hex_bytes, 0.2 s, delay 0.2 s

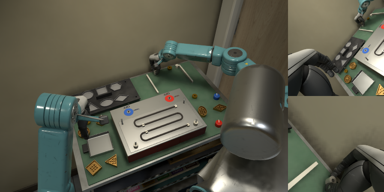R 34 833 960, 0 100 0, -53 0 85, 5, tips 15 31 124, 16 58 126, 6 44 71. L -187 542 395, 0 100 1, 18 1 -98, 59, tips 15 -10 124, 21 -84 126, 4 -84 125. Base. Camera 1683, -2 73 68, 100 3 0

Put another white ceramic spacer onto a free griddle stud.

8F374F720800800800FFF8008008008008008008008017E880080080080080080060C800800800800800800800800800800800800
